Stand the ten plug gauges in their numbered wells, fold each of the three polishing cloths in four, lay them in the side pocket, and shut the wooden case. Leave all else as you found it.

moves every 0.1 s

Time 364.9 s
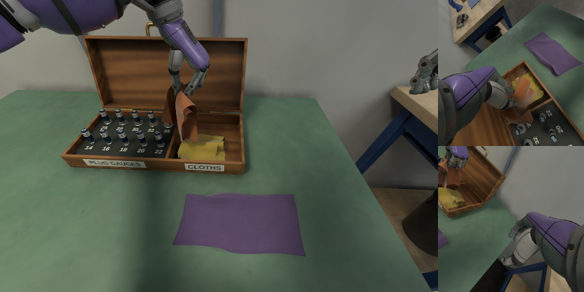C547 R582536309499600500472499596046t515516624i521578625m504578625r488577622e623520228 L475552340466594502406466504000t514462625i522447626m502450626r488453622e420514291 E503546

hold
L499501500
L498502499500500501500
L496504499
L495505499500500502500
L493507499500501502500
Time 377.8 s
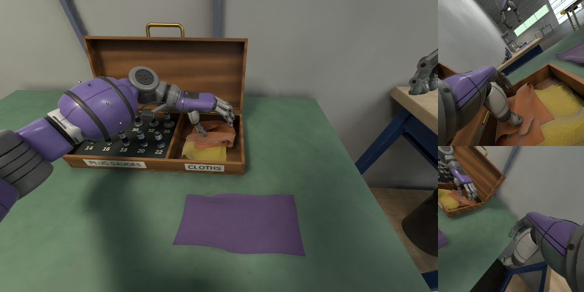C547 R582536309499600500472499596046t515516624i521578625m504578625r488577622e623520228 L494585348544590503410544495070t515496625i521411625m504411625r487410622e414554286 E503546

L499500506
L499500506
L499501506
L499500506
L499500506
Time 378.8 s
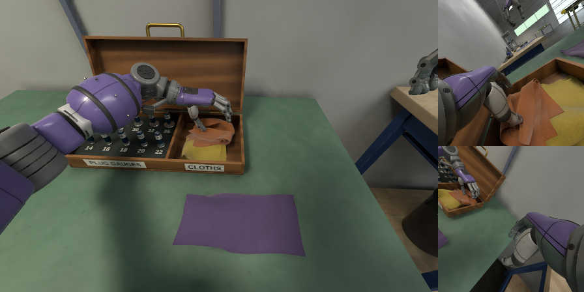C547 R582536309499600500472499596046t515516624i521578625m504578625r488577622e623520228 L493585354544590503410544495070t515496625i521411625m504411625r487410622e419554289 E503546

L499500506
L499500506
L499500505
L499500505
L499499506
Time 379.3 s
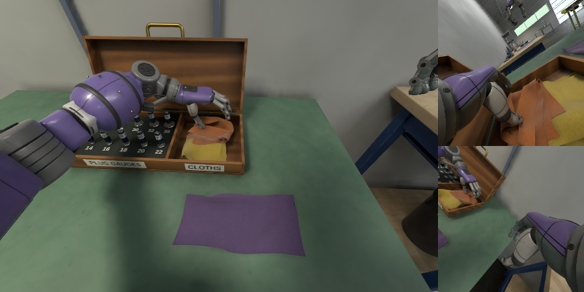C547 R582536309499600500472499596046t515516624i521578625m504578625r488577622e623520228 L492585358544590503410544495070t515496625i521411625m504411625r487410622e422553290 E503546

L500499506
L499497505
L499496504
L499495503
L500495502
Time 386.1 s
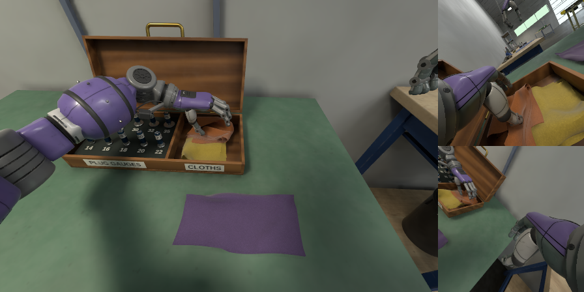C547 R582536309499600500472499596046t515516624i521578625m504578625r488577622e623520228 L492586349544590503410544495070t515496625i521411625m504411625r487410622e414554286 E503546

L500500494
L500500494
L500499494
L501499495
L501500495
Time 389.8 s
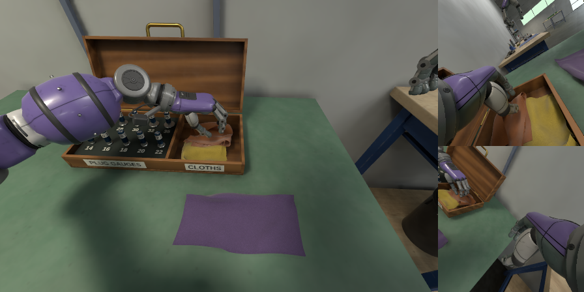C547 R582536309499600500472499596046t515516624i521578625m504578625r488577622e623520228 L493580339537592508410538480021t515472624i521437625m504436625r487435622e403550280 E503546

L499497501498483504500t500499500i500499500m500501500
L499498502498483504500t500491498i500503499m500502499
L499498501498482503500t499503501i500497501m500498500
L498499501498483503500e494482499
L499499501498483504500
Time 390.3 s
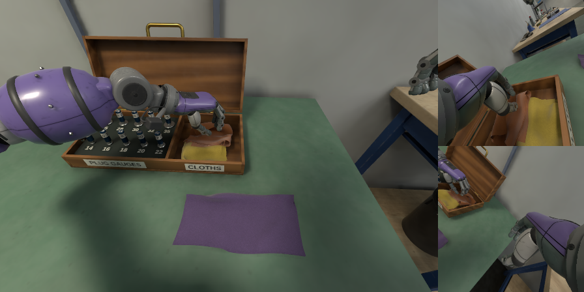C547 R582536309499600500472499596046t515516624i521578625m504578625r488577622e623520228 L492580340527595515419531451017t515469624i521437625m504437625r487436622e398541279 E503546

L499499502498483504500
L499499502499483503500
L498500502499482503500
L499500502498482503500
L499500503498484503500
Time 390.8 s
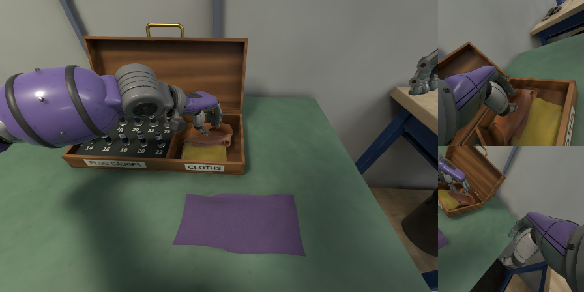C547 R582536309499600500472499596046t515516624i521578625m504578625r488577622e623520228 L491579341517597518435525428018t515470624i521437625m504437625r487436622e400540280 E503546

L499501503497485502500
L498502502496486502500
L499502502497486502500
L499502502497486502500e509498507
L499502502497486502500
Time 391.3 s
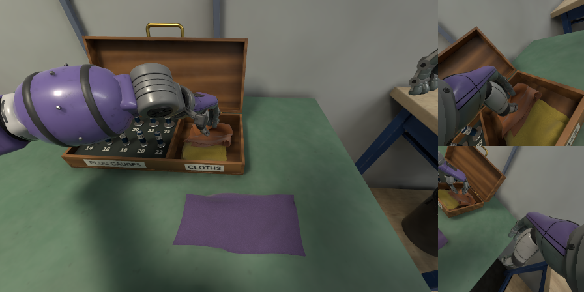C547 R582536309499600500472499596046t515516624i521578625m504578625r488577622e623520228 L490580342509598516458518411018t515470624i521437625m504437625r487436622e404541284 E503546

L499502502497487502500
L499503501496487501500
L499503501496486501500
L500503501497486502500
L500503501497486502500
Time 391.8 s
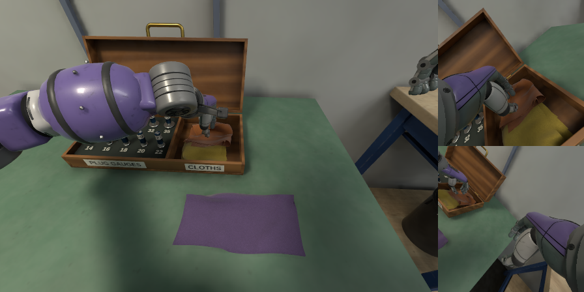C547 R582536309499600500472500596046t515516624i521578625m504578625r488577622e623520228 L489582343503599511481511402018t515470624i521437625m504437625r487436622e410541288 E503546

L500503501497487502500
L499503502497490501500
L499503501498494501500
L500503501
L500504500
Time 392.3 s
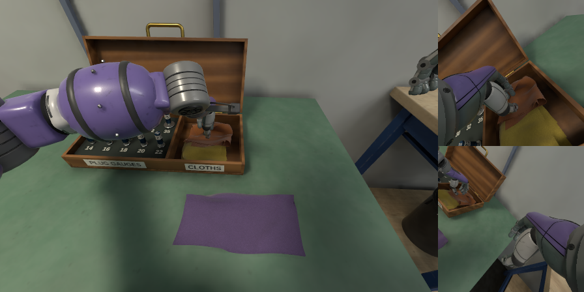C547 R582536309499600500472499596046t515516624i521578625m504578625r488577622e623520228 L489583343500600507494507400018t515470624i521437625m504437625r487436622e415542290 E503546

L500504500e499498500
L499504500
L499503501
L500503500
L500503500
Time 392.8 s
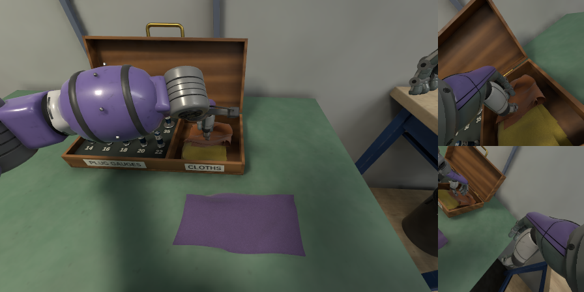C547 R582536309499600500472499596046t515516624i521578625m504578625r488577622e623520228 L488585343500600507494507400018t515470624i521437625m504437625r487436622e415541290 E503546

L500503500
L500504500
L500504500
L500503500
L500503500
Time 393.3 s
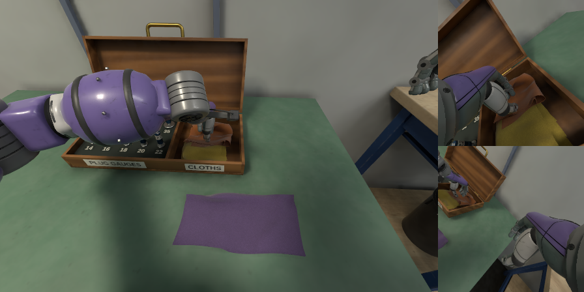C547 R582536309499600500472499596046t515516624i521578625m504578625r488577622e623520228 L488587343500600507494507400018t515470624i521437625m504437625r487436622e415542290 E503546

L500504500
L500504500
hold
L500501500
L500501500
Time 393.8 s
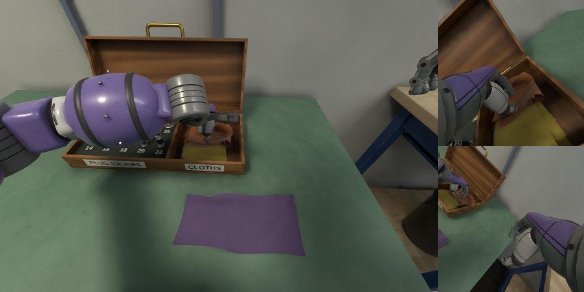C547 R582536309499600500472499596046t515516624i521578625m504578625r488577622e623520228 L488589343500600507494507400018t515470624i521437625m504437625r487436622e415543290 E503546

hold
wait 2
L500501500
L500503500
L500505500
L500505500
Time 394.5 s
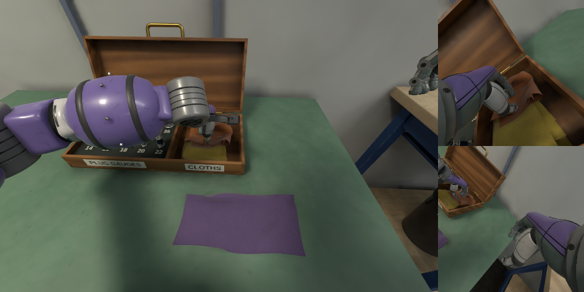C547 R582536309499600500472499596046t515516624i521578625m504578625r488577622e623520228 L488590344500600507494507400018t515470624i521437625m504437625r487436622e415544289 E503546

L500504500
L500503500
L500502500
hold
L500502500t501500501
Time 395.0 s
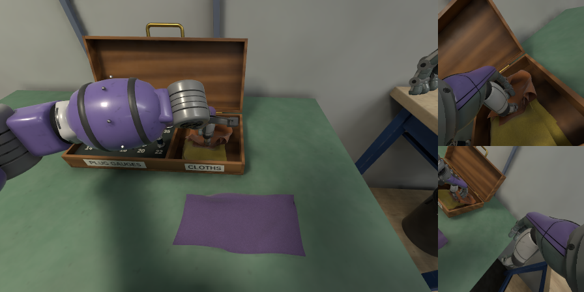C547 R582536309499600500472499596046t515516624i521578625m504578625r488577622e623520228 L488591344500600507494507400018t515469624i521437625m504437625r487436622e415545289 E503546

hold
L500501501t501504501i500497501m500498501r500498500
L500500502i500497500
L500501503t500507500i500495500m500496500r500496500
L500501503t500507500
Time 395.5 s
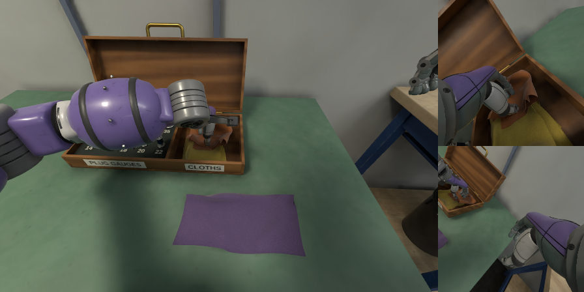C547 R582536309499600500472499596046t515516624i521578625m504578625r488577622e623520228 L488591344500600507494507400025t515473625i521433625m504434625r487433622e415545289 E503546

L500501503t500506500i500497500m500496500r500497500
L501501503t500507500i500497500m500496500r500497500
L501501503t500508500i500496500m500495500r500495500
L500500503t500508500i500496500m500496500
L500501503t501508500i500496500m500496500r500495500
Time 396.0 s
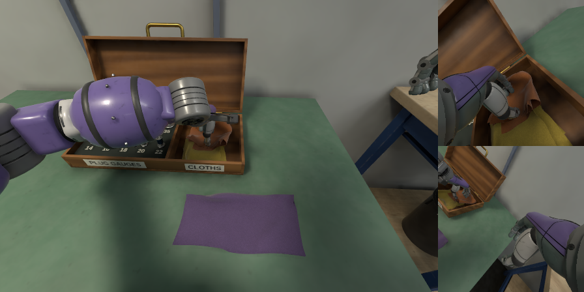C547 R582536309499600500472499596046t515516624i521578625m504578625r488577622e623520228 L488591346500600507494507400038t515480624i521428625m504428625r487427622e416545290 E503546

L500501502t501508500i500496500m500497500
L500501502t501508499i500495500m500495500r500495500
L501501503t500508500
L501501503t500508500i500495500m500495500r500495500
L500500503
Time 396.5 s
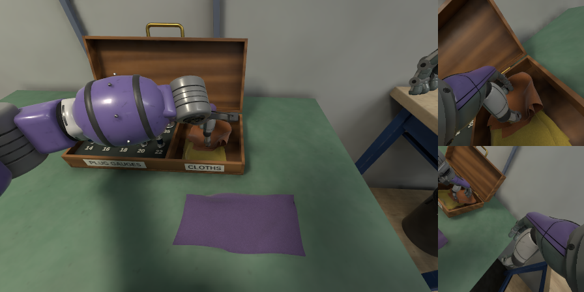C547 R582536309499600500472499596046t515516624i521578625m504578625r488577622e623520228 L489591348500600507494507400054t515489624i521421625m504421625r487420622e416545290 E503546

L500501503t500508500i500495500m500495500r500495500
L500501503
L500501502t500507500i500495500m500495500r500495500
L500501502
L500501503t500508500i500495500m500495500r500495500
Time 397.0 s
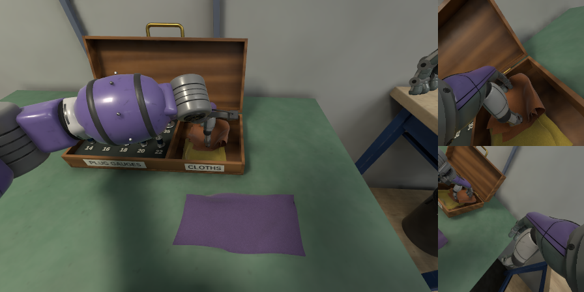C547 R582536309499600500472499596046t515516624i521578625m504578625r488577622e623520228 L489591349500600507494507400065t515495624i521415625m504415625r487414622e417545290 E503546

L500500503
L500501503t501508499i500494500m500494500r500495500
L500501503i500496500m500496500
Li500498500
L500500501t500502500
Lt500500501
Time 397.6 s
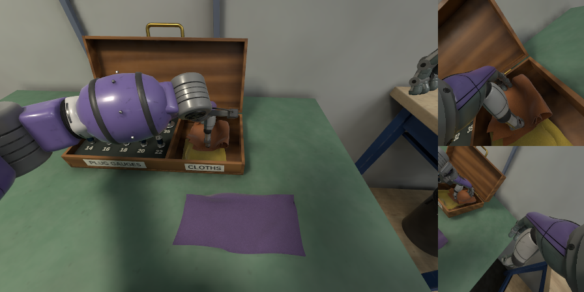C547 R582536309499600500472499596046t515516624i521578625m504578625r488577622e623520228 L489591350500600507494507400078t515502623i521409626m504409625r487409622e418545291 E503546

Lt500499501
Lt500498501r500501500
L500500500t500491501i500503500m500502500r500506500
L500498500t500484501i500507501m500504500
L500496500t501478499i500511500m500506499
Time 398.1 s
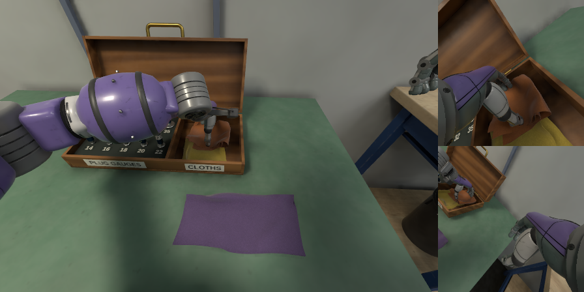C547 R582536309499600500472499596046t515516624i521578625m504578625r488577622e623520228 L489590350500600507494507400068t515494625i521412626m504411625r487413622e418544291 E503546

L500493500t501484499m500505500r500502500
L500490500t500492499i500506499m500506500r500505500
L500487500t499509500i500497500m500501501r500501500
L500485499t499516500i500490500m500494500r500494500
L500485497t499516500i500489500m500492500r500491499
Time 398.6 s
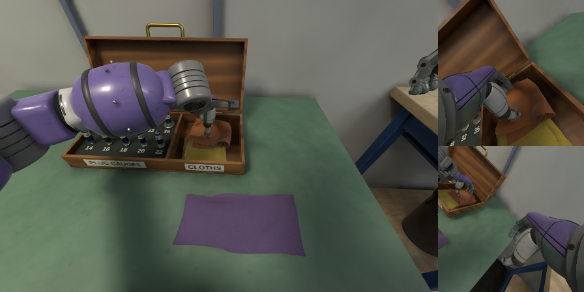C547 R582536309499600500472499596046t515516624i521578625m504578625r488577622e623520228 L489585350500600507494507400057t515488625i521416626m504415625r487415622e417542291 E503546

L500485496500501500500
L501485495499504500500t500504500
L501486494499507500500
L501487492499509500500
L501487491498509501500
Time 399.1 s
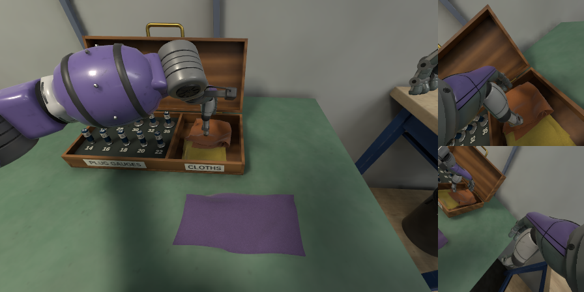C547 R582536309499600500472499596046t515516624i521578625m504578625r488577622e623520228 L489577347501600506485506401073t515497624i521410625m504410625r487408621e415539290 E503546

L501487491498509501500
L501488491498509500500e494490498
L501489490498509500500
L501488490498509500500
L501488491498509500500
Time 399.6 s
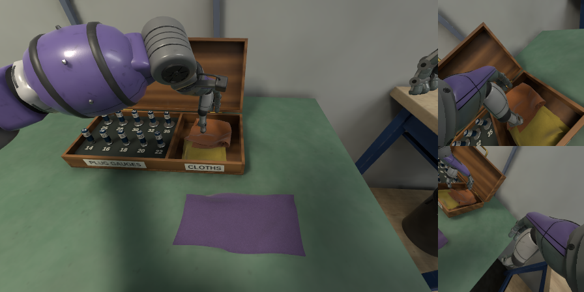C547 R582536309499600500472499596046t515516624i521578625m504578625r488577622e623520228 L490571342501600503469503405073t515497624i521410625m504409625r487408621e412534289 E503546

L501489491499508501500
L501490492499507501500
L500492493499506500500
L500494496499505500500
L500496497499503500500
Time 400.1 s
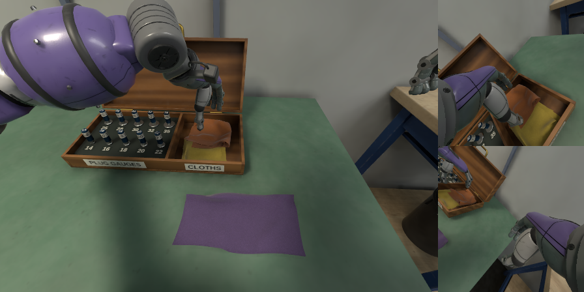C547 R582536309499600500472499596046t515516624i521578625m504578625r488577622e623520228 L490566338500600501457501410073t515497624i521410625m504409625r487408621e410532288 E503546

hold
hold
L500500500
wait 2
L501500497500502500500t500499500i500501500r500504500
L501500494500504500500t501491500i500505500m500503500
L502501491500506500500t500498500i500502500m500502500
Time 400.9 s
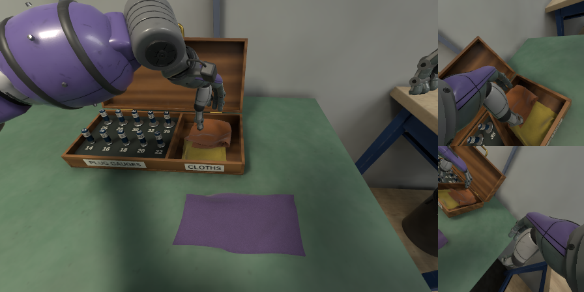C547 R582536309499600500472499596046t515516624i521578625m504578625r488577622e623520228 L490565336500600501454501411069t515495624i521411625m504410625r487411621e409532288 E503546

L504501487500508500500t500494500i500504500m500503500
L505501482500511500500t500501500i500501500
L506501479499514500500
L506501476499515500500i500499500
L507500474500516500500e493499496
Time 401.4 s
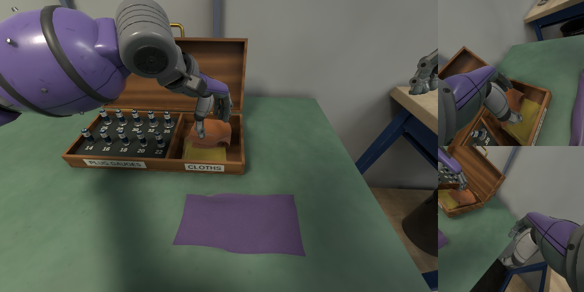C547 R582536309499600500472499596046t515516624i521578625m504578625r488577622e623520228 L493566326500600500436500423064t515492624i521414625m504413625r487412621e407534286 E503546

L507501474500517500500e493498496
L507502473499518500500
L508503474499517500500
L509505475500517500500
L509507475500517500500
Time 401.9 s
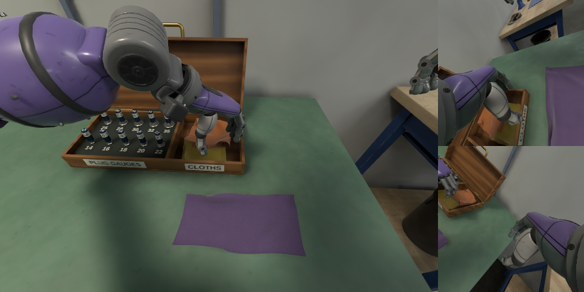C547 R582536309499600500472499596046t515516624i521578625m504578625r488577622e623520228 L498567312500600500415500447065t515493624i521413625m504413625r487412621e405534285 E503546

L509508475499517500500
L509509476499517500500
L509511476500517500500
L510512476500517500500
L510511477499517500500
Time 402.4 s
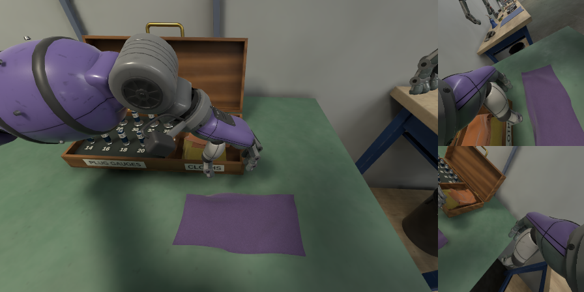C547 R582536309499600500472499596046t515516624i521578625m504578625r488577622e623520228 L502572301500600501404500473065t515493624i521413625m504413625r487412621e407538286 E503546

L510512477499517500500
L509513478500516500500
L508516480500513500500e508506503
L507519484500509500500
L505522490500506500500
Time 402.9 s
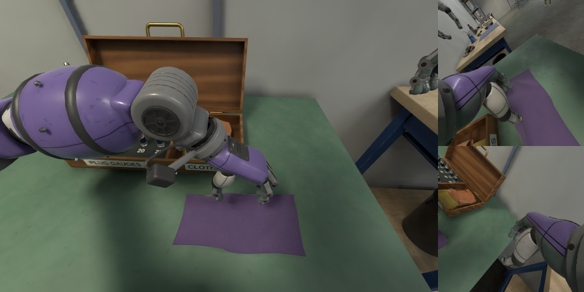C547 R582536309499600500472499596046t515516624i521578625m504578625r488577622e623520228 L508580289500600500400500502065t515493624i521413625m504413625r487412621e410542287 E503546

L502525494500504500500
L501523498
L500518500
L500514500
L500510500
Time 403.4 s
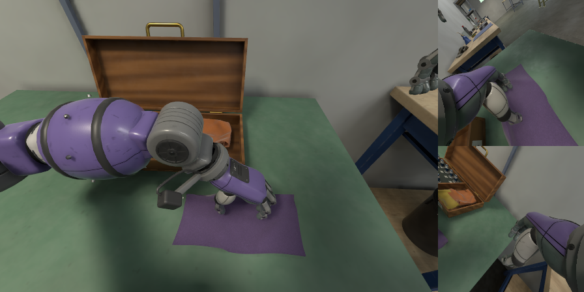C547 R582536309499600500472499596046t515516624i521578625m504578625r488577622e623520228 L508591287500600500400500505065t515493624i521413625m504413625r487412621e411549286 E503546

L500506500
hold
hold
L500500500
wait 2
L500501500
L500502500
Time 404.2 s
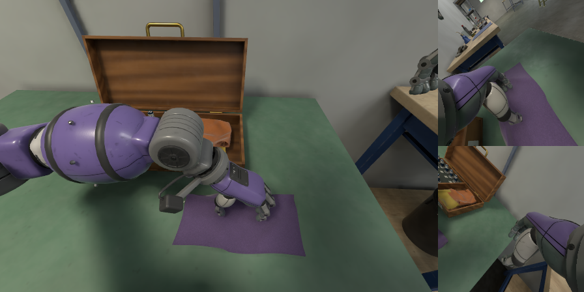C547 R582536309499600500472499596046t515516624i521578625m504578625r488577622e623520228 L508593287500600500400500505065t515493624i521413625m504413625r487412621e411550286 E503546

L500503500
L500504500
L500504500
L500504500
L500504500
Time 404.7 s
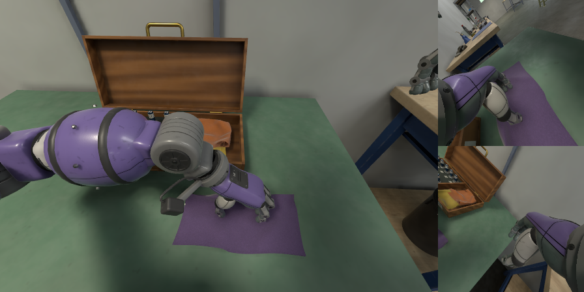C547 R582536309499600500472499596046t515516624i521578625m504578625r488577622e623520228 L509594287500600500400500505065t515493624i521413625m504413625r487412621e411551285 E503546

L500504500
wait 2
L499504500t500495500i500505500m500505501r500506500
hold
Li500505500r500505500
Lt500495500i500505500m500505500r500505500
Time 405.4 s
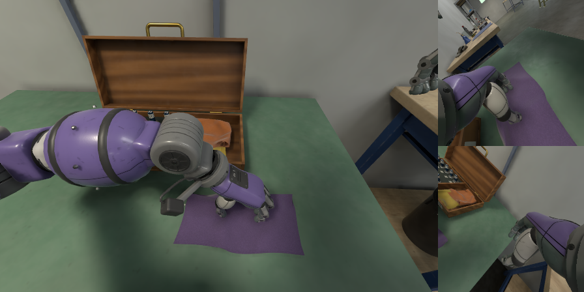C547 R582536309499600500472499596046t515516624i521578625m504578625r488577622e623520228 L509594287501600501400501505058t515490624i521418625m504417625r487418621e411551285 E503546

L499504500i500505500m500505500r500505500
Lt500495500i500505500m500505500r500505500
Li500505500m500505500r500505500
Lt500495500i500505500m500505500r500505500
Lt500495500i500505500m500505500r500504500
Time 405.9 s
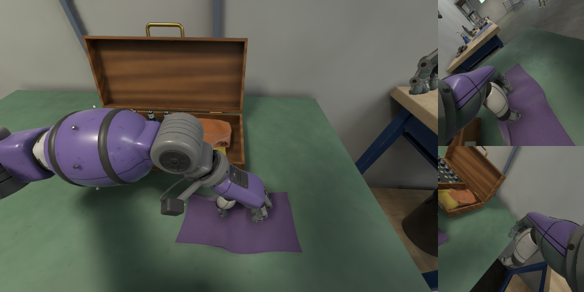C547 R582536309499600500472499596046t515516624i521578625m504578625r488577622e623520228 L509594287501600501400501505048t515487624i521423625m504424625r487425621e411551285 E503546

L499503500t500495500i500505500m500505500r500504500
Lt500495500i500505500m500505500r500504500
L499504500t500495500i500505500m500505500r500504500
Lt500495500i500505500m500505500r500504500
Lt501495500i500505500m500505500r500504500
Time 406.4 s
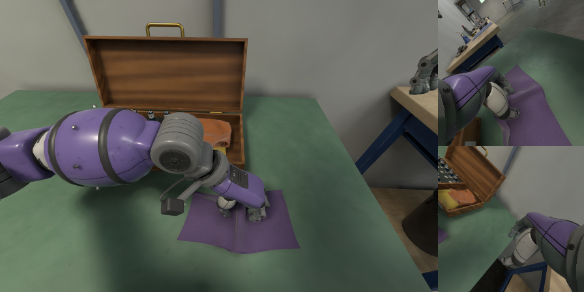C547 R582536309499600500472499596046t515516624i521578625m504578625r488577622e623520228 L509594287500600500400500505037t514481624i521428625m504430625r487431621e411551285 E503546

Lt501495500i500505500m500505500r500504500
Lt501495500i500505500m500505500r500504500
L499503500t500494500i500505500m500505500r500504500
Lt500494500i500505500m500505500r500504500
Lt500494500i500505500m500505500r500504500
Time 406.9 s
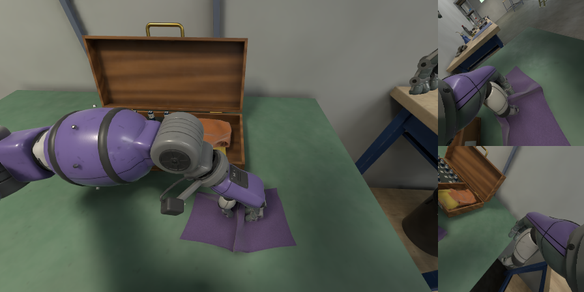C547 R582536309499600500472499596046t515516624i521578625m504578625r488577622e623520228 L509594287500600500400500505022t515475625i521436625m504439625r487438621e411551285 E503546

L500504500t500494500i500505500m500505500r500504500
Lt501494500i500505500m500505500r500504500
L499504500t501493500i500505500m500505500r500504500
Lt501493499i500505500m500505500r500504500
Lt500492499i500505500m500505500r500505500
